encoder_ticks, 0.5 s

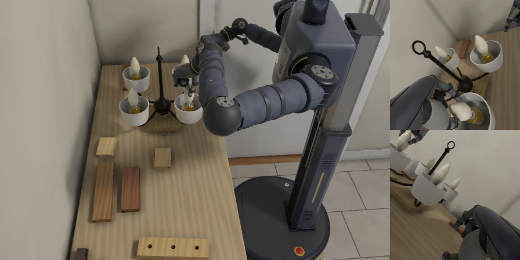R joints -29 24 35 131 79 -55 -41, 393 -325 962, 47 24 -85, 76 38 53, 32, tips 15 14 124, 15 79 126, 6 44 74, -10 40 66, -21 39 60. L joints 100 38 -96 127 66 -63 59, 436 27 1068, -1 0 -100, -78 62 1, 9, tips 3 -30 124, 25 -62 126, 7 -45 70, -10 -42 61, -21 -41 56. Torso joints 740. Base. Camera 389 1093 1894, 2 -72 -69, -100 -3 0
1717,2317,2447,3535,2942,1424,1585,32,15,14,124,15,79,126,6,44,74,-10,40,66,-21,39,60,3189,2479,954,3497,2795,1326,2721,9,3,-30,124,25,-62,126,7,-45,70,-10,-42,61,-21,-41,56,740,0,0,2048

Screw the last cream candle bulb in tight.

1716,2317,2447,3535,2943,1424,1585,32,15,14,124,15,79,125,6,44,75,-10,40,66,-21,40,60,3189,2479,954,3497,2795,1326,2720,8,-4,-29,124,32,-61,126,6,-45,69,-10,-42,61,-21,-41,56,740,0,0,2048
